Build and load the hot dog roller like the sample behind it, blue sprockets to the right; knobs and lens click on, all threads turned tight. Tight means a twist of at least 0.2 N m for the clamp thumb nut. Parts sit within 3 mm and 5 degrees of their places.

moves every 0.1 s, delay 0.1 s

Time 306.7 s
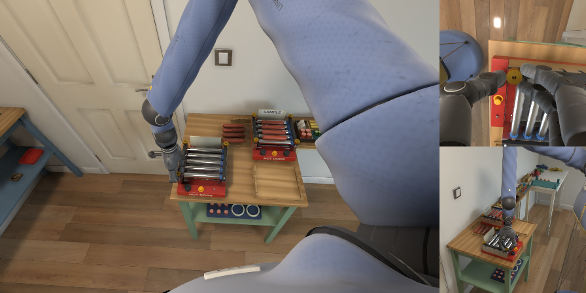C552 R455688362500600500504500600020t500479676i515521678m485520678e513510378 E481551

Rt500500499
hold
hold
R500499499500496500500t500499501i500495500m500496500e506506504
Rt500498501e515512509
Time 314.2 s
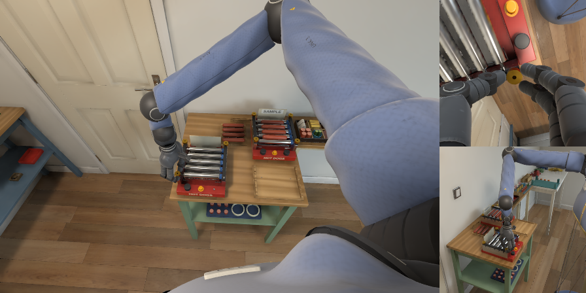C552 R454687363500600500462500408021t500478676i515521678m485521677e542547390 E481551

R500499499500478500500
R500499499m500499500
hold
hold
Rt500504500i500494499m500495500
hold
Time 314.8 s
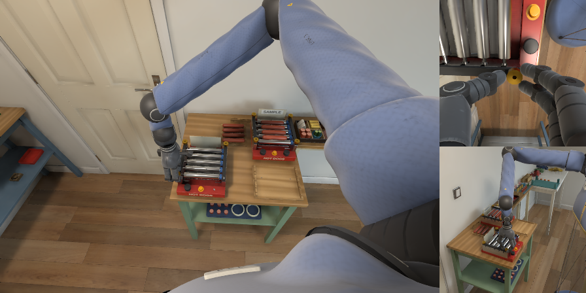C552 R454688363500600500490500401020t500478676i515521678m485521678e541544390 E481551

Ri500498500
Rt500499500i500501500m500495500
Rm500495500
Rt500509497i500492497m500494498
Rt500517493i500485494m500488494
Rt500519492i500484494m500486493
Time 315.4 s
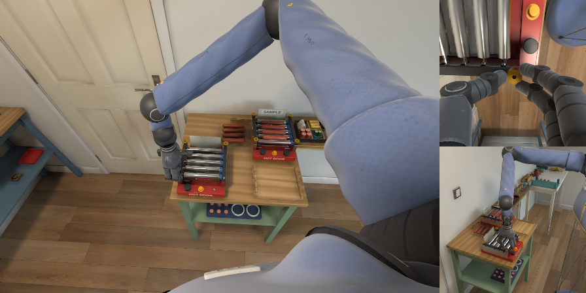C552 R454688363500600500490500401015t500480676i515519678m485515679e541544390 E481551

R499498499500503500500
R499498499500509500500
R499498499500517500500m500487495
R499498499500523500500e506507501
R499498499500527500500t500519492i500484494m500486494
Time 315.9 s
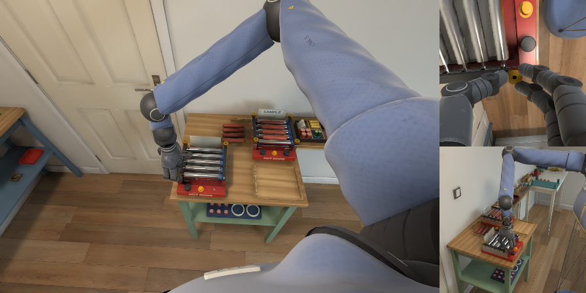C552 R454688363500600500477500403012t500482676i515517678m485514677e542546390 E481551

R499498499500528500500t500521490i500482493m500484493
R499498499501528500500t500523489i500480492m500482492e506509501
R499498499501528500500t500525489i500479492m500481492
R499498499500528500500
R499498499500528500500m500482492
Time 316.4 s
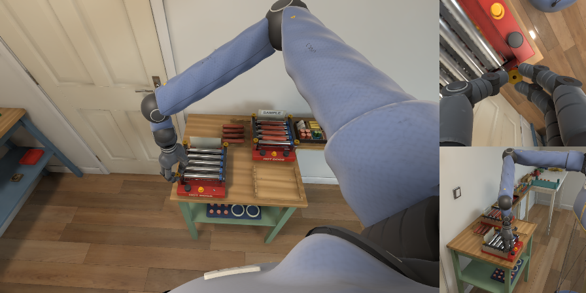C552 R454689363500600500429500429011t500482676i515517678m485514677e544552390 E481551

R499498499501529500500
R499498499501528500500e503507500
R499498499500528500500
R499498499500528500500
R499498499501528500500e505508500
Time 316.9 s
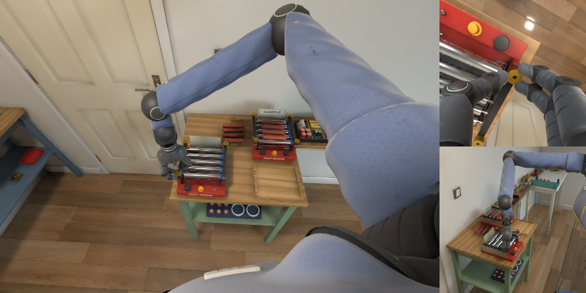C552 R454688363500600499403500474011t500482676i515517678m485514677e547555390 E481551

R499498499501528500500
R499498499501529500500
R499498499501528500500e505507500
R499498499500528500500
R499498499500528500500
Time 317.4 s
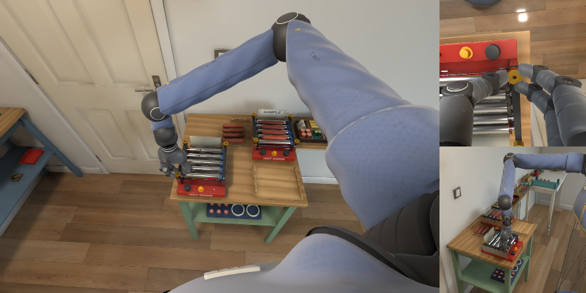C552 R455688363500600500402500520011t500482676i515517678m485514677e548560390 E481551

R499498499501529500500
R499498499501528500500e505506500
R499498499501528500500
R499498499501528500500
R499498499500523500500
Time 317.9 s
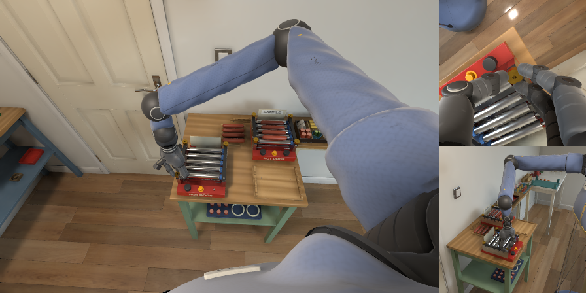C552 R455688363500600500428500570011t500482676i515517678m485514677e550564390 E481551

R499498499500512500500
hold
hold
R499498499501504500500t500521490i500484493m500486494
R499498499501505500500t500508497i500494498m500495498
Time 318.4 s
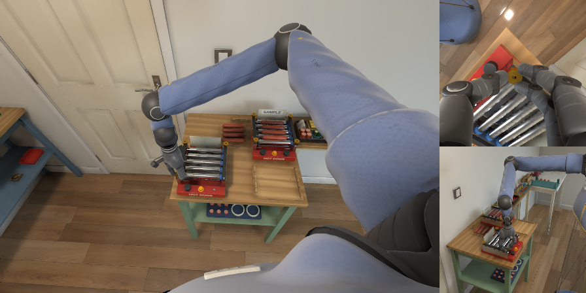C552 R455688362500600500441500580011t500482676i515517678m485514677e551566390 E481551

R499498499500486500500t500499500i500501500m500501500e500493501
R499498500500464500500t500498500i500502500m500502500
R499498500500452500500t500497500i500503500m500503500
R499498500500450500500e494487500
R499499499500450499500m500502500
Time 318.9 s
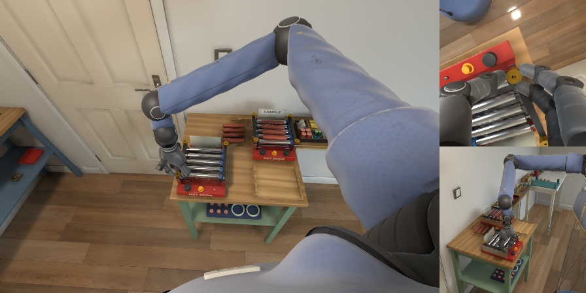C552 R454688363500600500410500543018t500478677i515520678m485516678e550562390 E481551

R499499499500451500500e493486500
R499499499500451500500t500501500
R499498500500450500500m500502500
R499499499500451500500e493486501
R498498499500451500500m500502500
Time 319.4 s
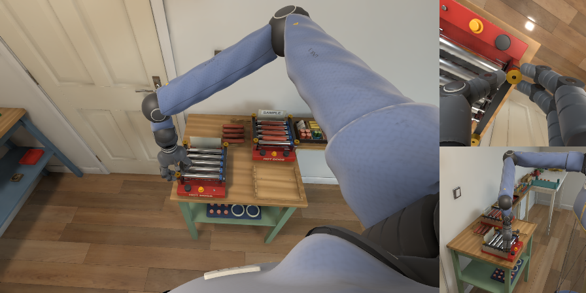C552 R454689363500600500411500455019t500478677i515521678m485518678e547556390 E481551

R498499499500451499500
R498498499500451499500e491485499
R499499499500450500500
R499498499500450500500e493484499
R499497499500451500500
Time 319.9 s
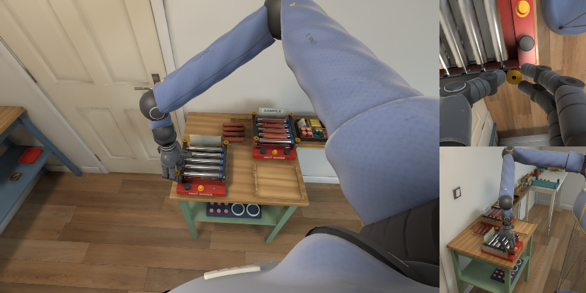C552 R454686363500600500472500404020t500478677i515521678m485520678e542544390 E481551

R498500498500451500500e489485498
R499501497499450499500
R499498498500449499500
R499499498500449500500e489483497
R499499498500449500500
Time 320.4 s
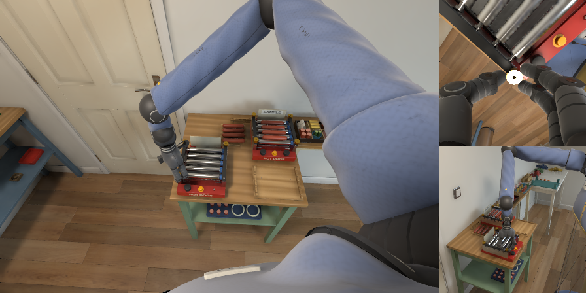C552 R454688363500600500567500426020t500478677i515521678m485520678e536538389 E481551

R499498498500448500500
R500499497499448500500t500499500m500501500e490482496
R500498498499449500500
R500498498500448500500
R501499498500448500500e486484494
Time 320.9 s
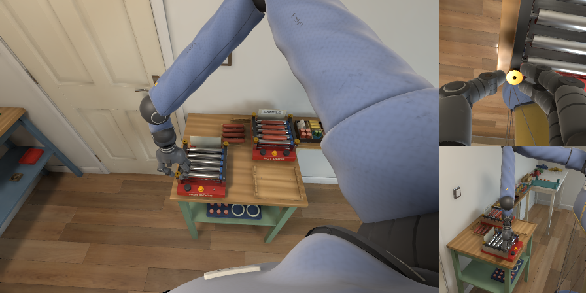C552 R453688362500600500600500502021t500478677i515521678m485520678e529527386 E481551

R501499497500448500500
R500498498500449500500
R501499499500449500500e484483492
R501499499500448500500
R500499499500448499500
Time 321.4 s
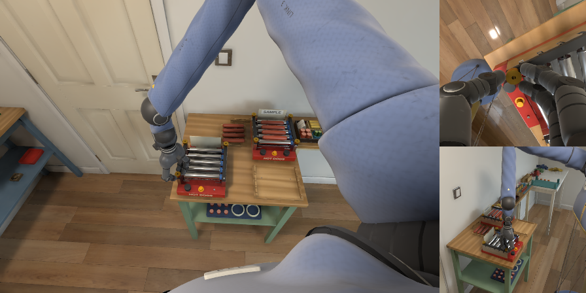C552 R454688362500600500549500587021t500477677i515521678m485521678e520518383 E481551

R500498499500448499500
R501499499500460500500
R500499499500480500500
hold
hold
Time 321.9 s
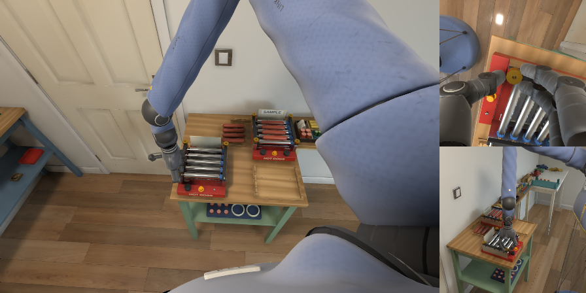C552 R455688362500600500484500599021t500477677i515521678m485521678e513511379 E481551

hold
Rt500505500i500494500m500496500
hold
Rt500505500m500496500
Rt500499499i500500499m500495500
Rt500499499
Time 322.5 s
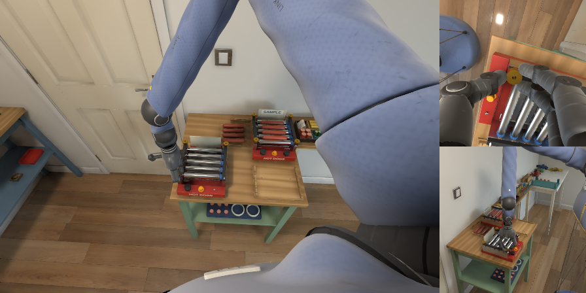C552 R455688362500600500485500599016t500479677i515518679m485518678e513511379 E481551

R500499499t500503499i500497499m500500499
Rt500514496i500489497m500495498
Rt500521492i500484494m500489495
R500498499500504500500t500521491i500483494m500487495
R500498500500510500500t500522490i500481492m500486494e518515510
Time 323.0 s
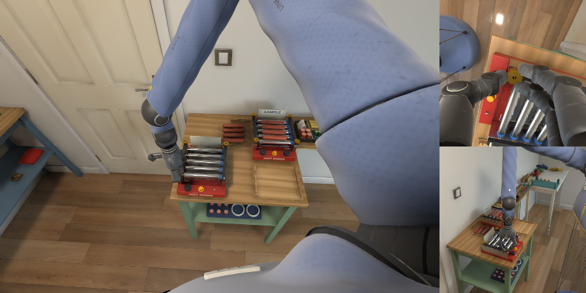C552 R455688362500600500486500599012t500482676i515517678m485515677e513511379 E481551

R500498500500517500500t500524489i500479492m500485494e530527516
R500498499500523500500t500525488i500478491m500484493e536535518
R500498499500527500500t500526487m500483493e537541517
R499498499500528500500m500484493e536545515
R500498499501528500500e530538511
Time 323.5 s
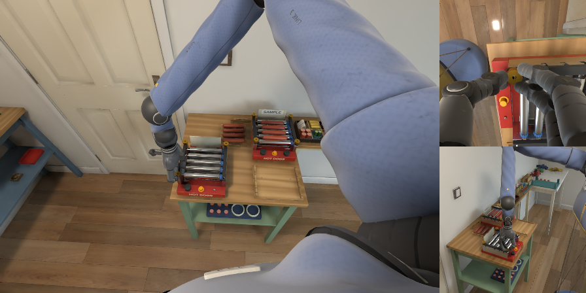C552 R454688362500600499523501597011t500482676i515516678m485513677e527525386 E481551

R500498499501528500500
R499498499500529500500
R499498499500528500500
R499498499500528500500
R499498499500528499500
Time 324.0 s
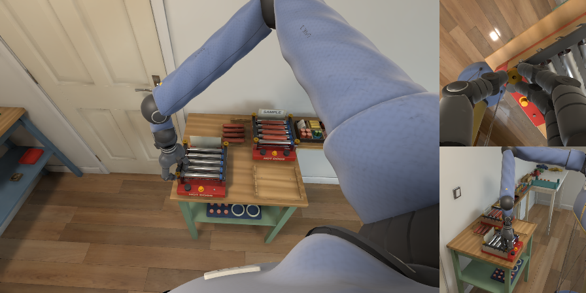C552 R454688362499600500568501573011t500482676i515516678m485513677e537537389 E481551

R500498499500528499500
R500498499501528500500
R500497499501528500500e505508501
R500497499500528500500
R499498499500528500500
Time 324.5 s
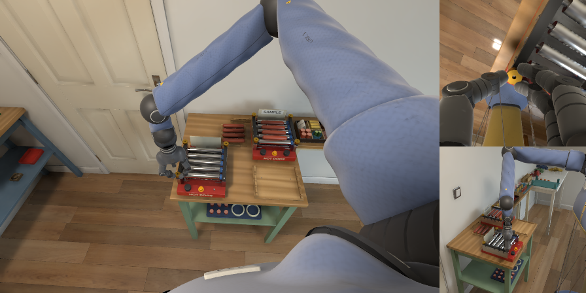C552 R454688362500600500594500534011t500482676i515516678m485513677e540543390 E481551

R499497499500528500500
R499497499500528500500
R499498499500528500500
R499497499501527500500
R499497499501527500500
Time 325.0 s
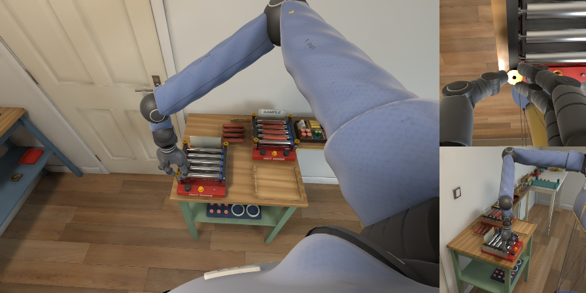C552 R453688362500600500598500478011t500482676i515516678m485513677e543548390 E481551

R499497499500528500500e503506501
R499497499500528500500
R499497499500528500500
R500497499500528500500
R500497499500527500500
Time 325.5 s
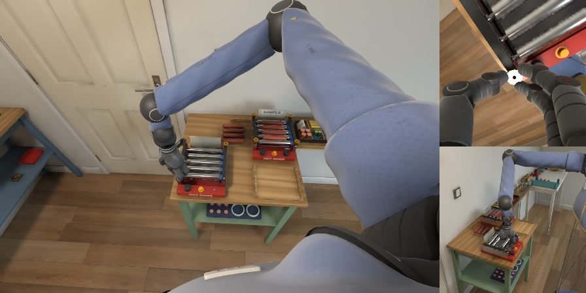C552 R453688362500600500577500437011t500482676i515516678m485513677e544553390 E481551

R499497499501527500500e503507500
R499497499501528500500e500500500
R499497499500528500500e500498500
R499497499500528500500
R499497499500528500500
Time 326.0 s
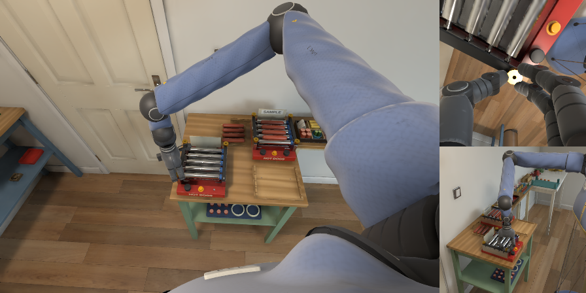C552 R453688363500600500536500407011t500482676i515516678m485513677e545554390 E481551

R500497499500528500500
R500497499501528500500e504506500
R499497499501528500500
R499497499500528500500
R499497499500528500500
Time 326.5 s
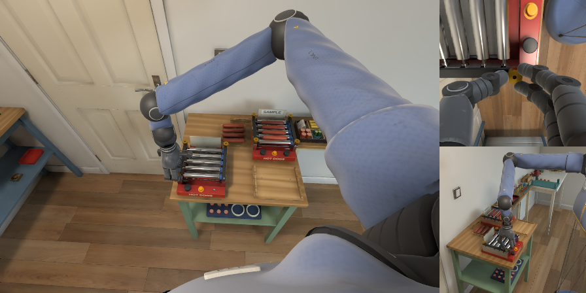C552 R454688363500600500481500402011t500482676i515517678m485513677e547558390 E481551

R500497499500528500500
R499497499501528500500e505506500
R500497499501528500500
R500497499500528500500
R499497499500528500500e500495500
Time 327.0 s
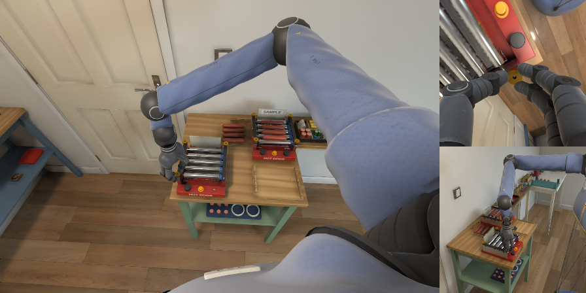C552 R454688363500600500435500424011t500482676i515516678m485514677e549562390 E481551

R499497499501528500500e496486501
R499497499501528500500
R499497499500528500500
R500497499500528500500e506505500
R500497499501522500500
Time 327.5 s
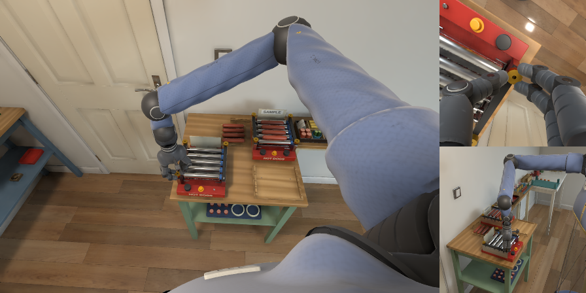C552 R454688363500600500408500462011t500482676i515516678m485513677e549562390 E481551

R499497499501511500500
hold
hold
R499497499500511500500e500497500
R499497499500522500500e498487501
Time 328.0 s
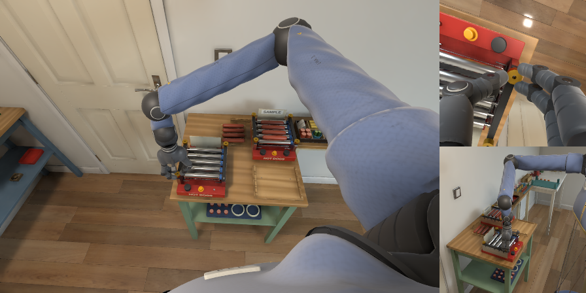C552 R454688363500600500401500483011t500482676i515516678m485513677e550563390 E481551

R499497499500527500500
R499497499501528500500i500478490e502501500
R500497499501528500500
R500497499500528500500
R500497499500528500500
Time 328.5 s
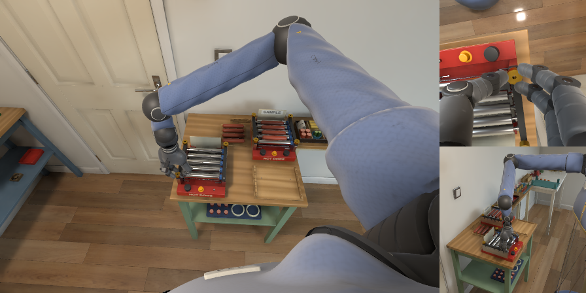C552 R455689363500600500405500533011t500482676i515516678m485513677e550562390 E481551

R500497499500528500500e501506499
R499497499501528499500
R499497499501526500500
R500497499500516500500
R500497500500507500500
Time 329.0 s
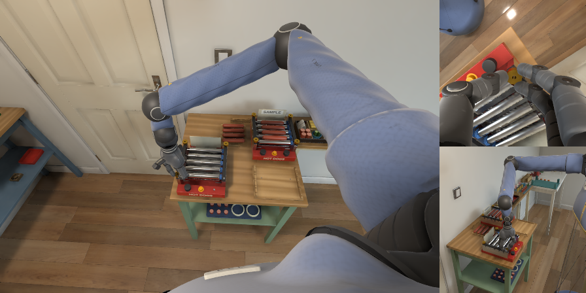C552 R455688362499600500431500573011t500482676i515516678m485514677e551565390 E481551

hold
hold
R500497500500505500500
R500497499500511500500e501499500
R500497499500517500500e496487501
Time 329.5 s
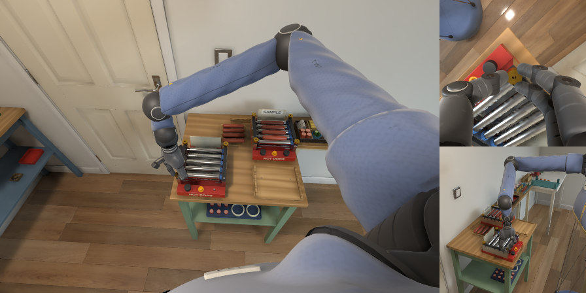C552 R455688362499600500437500578011t500482676i515516678m485514677e552566390 E481551

R500497499500518499500e494486501
R500497500501512499500
R500497500
hold
hold
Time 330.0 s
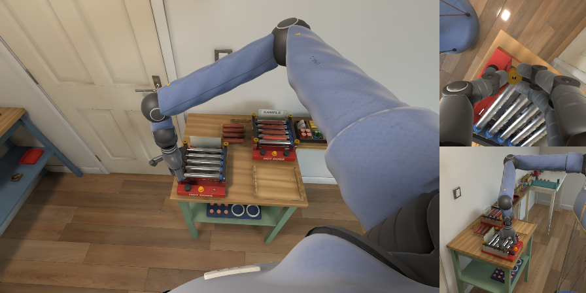C552 R454689362500600500453500588011t500482676i515515678m485515677e549563390 E481551

R500499499500500500500
hold
hold
hold
R499499499500500500500
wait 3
Rt500519492i500486494m500487495
Rt500506498i500496499m500496499
Rt500499500i500501500m500501500
Rt500498500i500502500m500502500
Rt500497500i500504500m500503500
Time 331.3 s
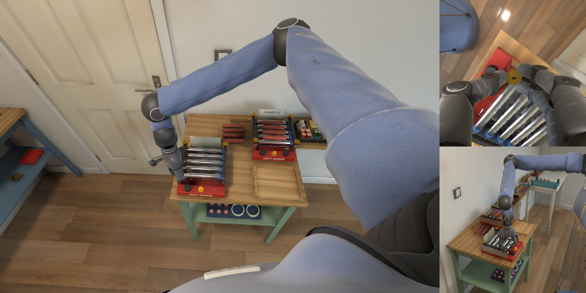C552 R454689362500600500453500588013t500480677i515516678m485516678e549563390 E481551

R500499498t500497500i500505500m500505500
Rt500495500i500508500m500507500
Ri500506500
Rt500498500i500503500
hold
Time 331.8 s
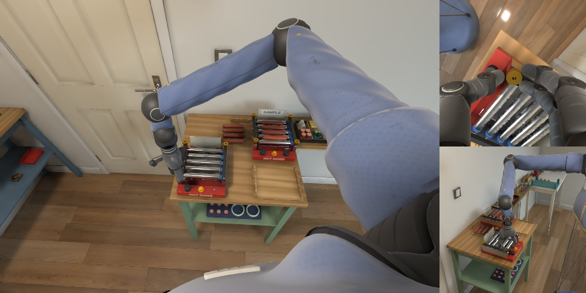C552 R454689362500600500453500588026t500474677i515524678m485523678e550563390 E481551

R500497499
R503489502
R508481506
R519480514500497500500
R529484522501494500500e534484500
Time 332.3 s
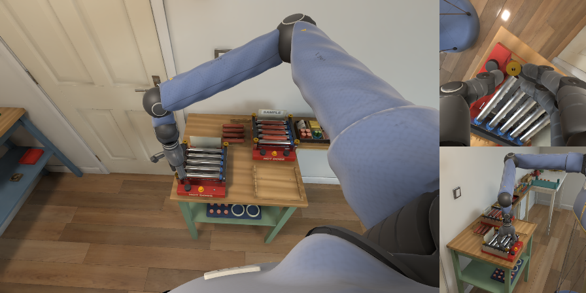C552 R457684364500600500452500588028t500474677i515524678m485524678e552560390 E481551

R537487528501492499500e542483499
R540489530500491499500e543485497
R541490531500491499500
R541490531501491499500
R541491531501491499500
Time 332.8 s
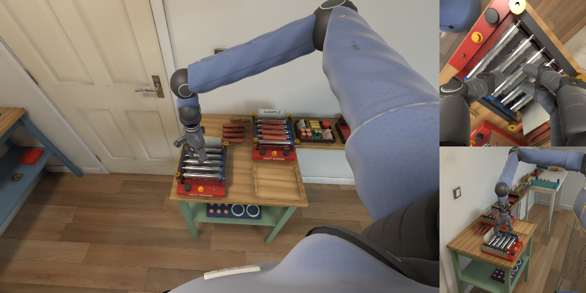C552 R477678380500600501439499580028t500474677i515524678m485524678e573552389 E481551

R542491532501491499500e544488491
R541492531501492500500e541489489
R541493531501492500500e539492489
R541493530501491499500e538495488
R540491531502491499500e534491488
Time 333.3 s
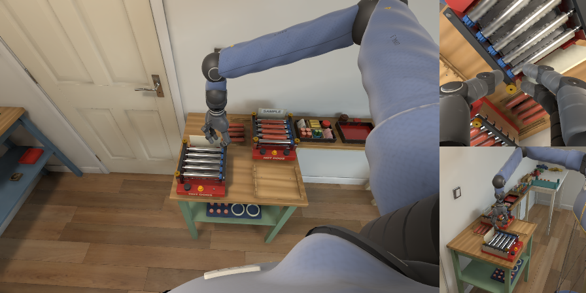C552 R498674395500600502428499570028t500474677i515524678m485524678e596546383 E481551

R541496530501491499500e534496487
R542493532501491500500e532496486
R542494531501491500500e530497486
R541494531501492500500e526497487
R541495531501492499500e524497488
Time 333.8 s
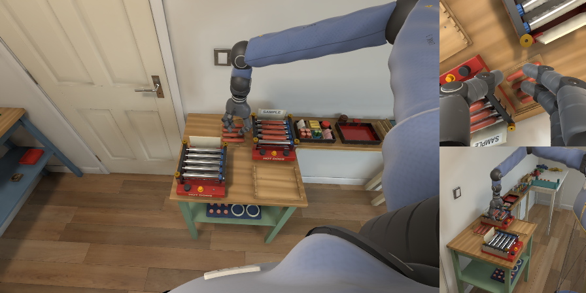C552 R522671414499600504417497555028t500474677i515524678m485524678e613543376 E481551

R541495531502491499500e523498488
R542495531502491500500e521500488
R542496531501491500500e518499489
R541497531501491500500e516499490
R541496531502491500500e514499491
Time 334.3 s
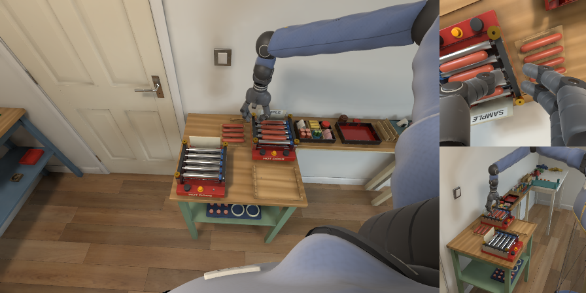C552 R545670432499600505409497541028t500474677i515524678m485524678e625541369 E481551

R542497531502491500500
R541498531501492500500
R541499531501492500500
R541500532501491500500e502502499
R541502531502491500500e499501501
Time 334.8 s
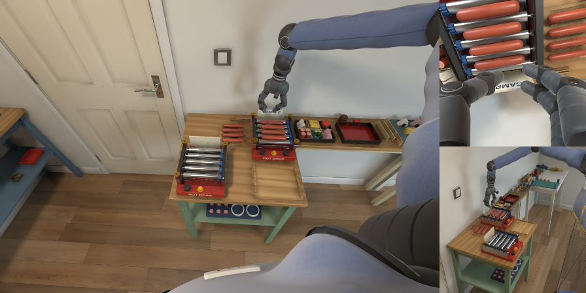C552 R565670447497600506404495527028t500474677i515524678m485524678e631541365 E481551

R541503531502491500500
R541506530502492500500
R540509530502492500500
R537518527501492499500
R529525522501494499500e486526511
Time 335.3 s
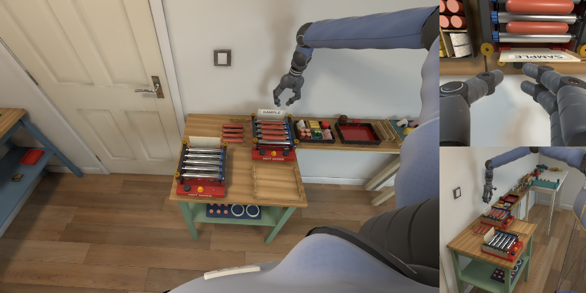C552 R589675466495600507401494509028t500474677i515524678m485524678e631543365 E481551

R516531512501497500500
R505532502501499500500
R499524498
R498516497
R499506498
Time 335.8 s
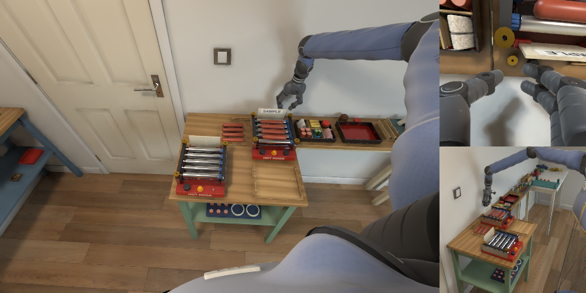C552 R596688470495600507400494504028t500474677i515524678m485524678e626552368 E481551

R499501498
hold
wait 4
R500497498
hold
R499497499
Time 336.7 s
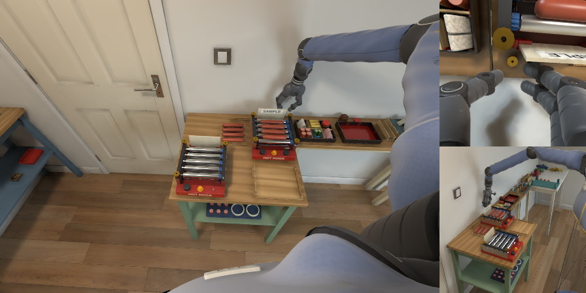C552 R596690471495600508400494504028t500474677i515524678m485524678e626553368 E481551

hold
hold
R499503498
R499510499500499500500
R499516500499498499500
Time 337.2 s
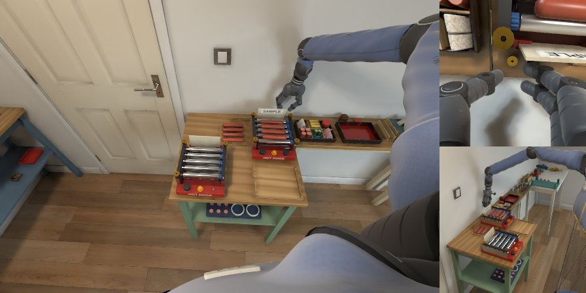C552 R596690471495600508400494504028t500474677i515524678m485524678e626554369 E481551

R499518500
R498519500499499500500
R499519500499498500500
R499516500499498500500
R499512499499499500500
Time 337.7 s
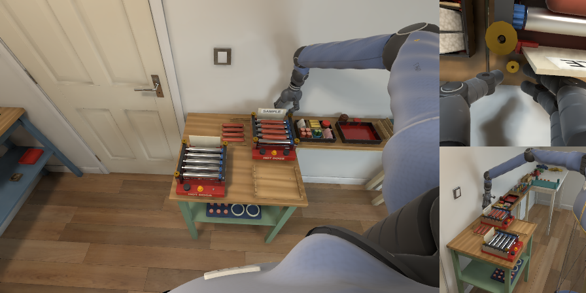C552 R596700471495600505400495502028t500474677i515524678m485524678e620560372 E481551

R499506499
R499501498
hold
hold
R500498499
